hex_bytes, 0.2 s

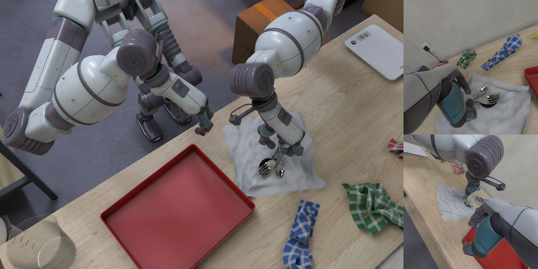R -33 810 516, 0 100 0, 87 0 -49, 49, tips 21 23 153, 30 93 155, 6 93 154. L 213 879 461, 0 100 -1, -91 0 42, 4, tips 24 -40 133, 26 -76 135, 9 -54 93. Base. Camera 1790, 0 87 50, 100 0 0

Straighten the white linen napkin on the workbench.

8008008008008008009578008008008008008008008008007D17A777C802803892F6B800800800800800800800800800800800800
